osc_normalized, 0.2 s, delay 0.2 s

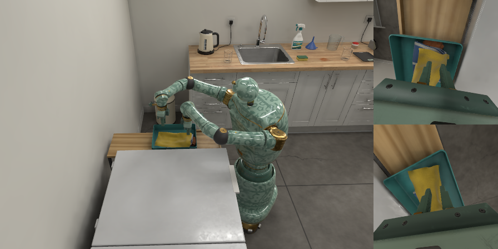R 599 -315 137, 0 0 -100, -55 -83 0, 22. L 479 -160 138, -7 -12 -99, 46 88 -14, 22. Base. Camera 1007 1071 1238, -31 -73 -61, -92 40 -1

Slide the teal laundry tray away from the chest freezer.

[0.000, 0.000, 0.000, 0.000, 0.000, 0.000, 0.59, 0.145, 0.248, -0.056, 0.064, -0.028, 0.082, 0.60, 0.000, 0.000, 0.000]
